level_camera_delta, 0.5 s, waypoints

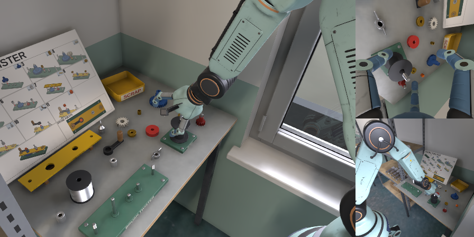R 22 553 647, -38 83 41, -7 -47 88, 103, tips 0 -60 147, 52 30 147, -52 30 147. Base. Camera 660, 5 66 75, 100 -7 0

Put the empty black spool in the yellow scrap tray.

R566502472500512550501t500500500i500500500m499500500
